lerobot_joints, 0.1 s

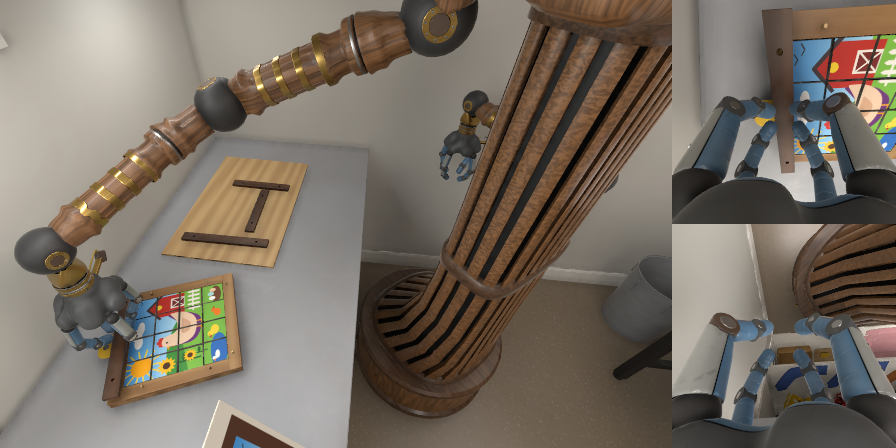R joints -1 -36 1 138 1 -102 -89, 266 -241 23, 0 0 -100, 1 100 0, 50, tips 0 -35 178, 35 0 179, 0 35 179, -35 0 179. L joints 47 67 96 61 -73 -74 4, 225 953 59, 0 0 -100, 43 -90 0, 29, tips 0 25 176, 25 -6 176, 5 -24 175, -25 6 176. Torso joints 450. Base. Camera -362 755 785, 59 -41 -70, -56 -83 2
{"right_j1.pos": -1.2, "right_j2.pos": -35.7, "right_j3.pos": 1.2, "right_j4.pos": 137.7, "right_j5.pos": 0.9, "right_j6.pos": -102.1, "right_j7.pos": -89.2, "right_grip.pos": 25, "right_thumb_x.pos": 0.0, "right_thumb_y.pos": -34.6, "right_thumb_z.pos": 178.5, "right_index_x.pos": 34.6, "right_index_y.pos": 0.0, "right_index_z.pos": 178.8, "right_middle_x.pos": 0.0, "right_middle_y.pos": 34.6, "right_middle_z.pos": 178.8, "right_ring_x.pos": -34.6, "right_ring_y.pos": 0.0, "right_ring_z.pos": 178.8, "left_j1.pos": 47.0, "left_j2.pos": 67.4, "left_j3.pos": 96.5, "left_j4.pos": 60.7, "left_j5.pos": -72.7, "left_j6.pos": -73.6, "left_j7.pos": 3.9, "left_grip.pos": 15, "left_thumb_x.pos": 0.0, "left_thumb_y.pos": 24.8, "left_thumb_z.pos": 176.2, "left_index_x.pos": 24.7, "left_index_y.pos": -5.6, "left_index_z.pos": 175.9, "left_middle_x.pos": 4.6, "left_middle_y.pos": -23.7, "left_middle_z.pos": 174.9, "left_ring_x.pos": -25.4, "left_ring_y.pos": 5.6, "left_ring_z.pos": 175.7, "t1.pos": 449.8, "forward.pos": 0.0, "left.pos": 0.0, "turn_left.pos": 0.0}

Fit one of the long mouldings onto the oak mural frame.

{"right_j1.pos": -1.2, "right_j2.pos": -35.7, "right_j3.pos": 1.2, "right_j4.pos": 137.7, "right_j5.pos": 0.9, "right_j6.pos": -102.1, "right_j7.pos": -89.2, "right_grip.pos": 25, "right_thumb_x.pos": 0.0, "right_thumb_y.pos": -34.7, "right_thumb_z.pos": 178.2, "right_index_x.pos": 34.3, "right_index_y.pos": 0.0, "right_index_z.pos": 178.9, "right_middle_x.pos": 0.0, "right_middle_y.pos": 34.3, "right_middle_z.pos": 178.9, "right_ring_x.pos": -34.3, "right_ring_y.pos": 0.0, "right_ring_z.pos": 178.9, "left_j1.pos": 47.2, "left_j2.pos": 67.1, "left_j3.pos": 96.4, "left_j4.pos": 60.0, "left_j5.pos": -72.6, "left_j6.pos": -73.4, "left_j7.pos": 3.8, "left_grip.pos": 7, "left_thumb_x.pos": 0.0, "left_thumb_y.pos": 17.4, "left_thumb_z.pos": 172.5, "left_index_x.pos": 11.9, "left_index_y.pos": -0.4, "left_index_z.pos": 169.2, "left_middle_x.pos": 0.1, "left_middle_y.pos": -12.3, "left_middle_z.pos": 168.9, "left_ring_x.pos": -13.9, "left_ring_y.pos": -0.1, "left_ring_z.pos": 169.8, "t1.pos": 449.9, "forward.pos": 0.0, "left.pos": 0.0, "turn_left.pos": 0.0}
